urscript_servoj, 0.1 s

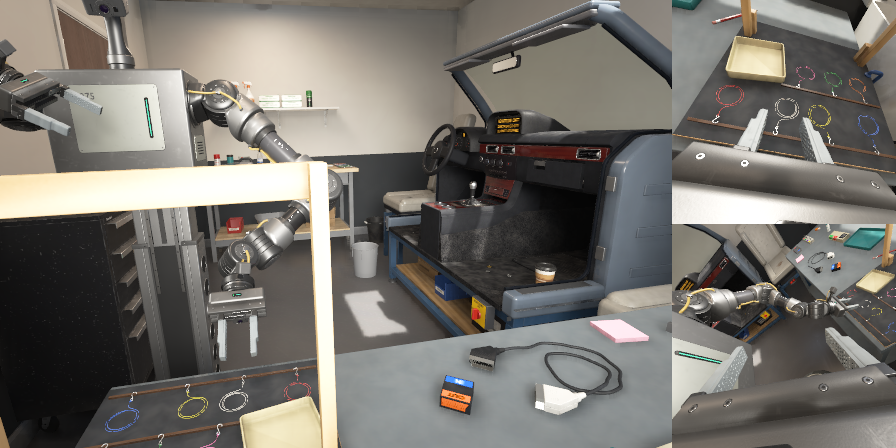R joints 103 39 -79 144 -34 2 -40, 318 2 504, -8 86 -50, 91 -14 -38, 110. L joints 27 48 -76 102 27 -50 -118, 550 314 60, 81 5 -59, 6 -100 0, 45. Torso joints 851. Camera 1174 427 452, -96 13 -24, 14 99 -3
servoj([1.8002, 0.6813, -1.3849, 2.5098, -0.6012, 0.0396, -0.7030]) # right
rq_move(0) # right
servoj([0.4660, 0.8300, -1.3248, 1.7754, 0.4705, -0.8713, -2.0655]) # left
rq_move(150) # left
set_torso([0.851])

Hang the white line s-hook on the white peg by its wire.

servoj([1.8000, 0.6805, -1.3849, 2.5099, -0.6011, 0.0387, -0.7027]) # right
servoj([0.4612, 0.8118, -1.3324, 1.7657, 0.4976, -0.8763, -2.0838]) # left
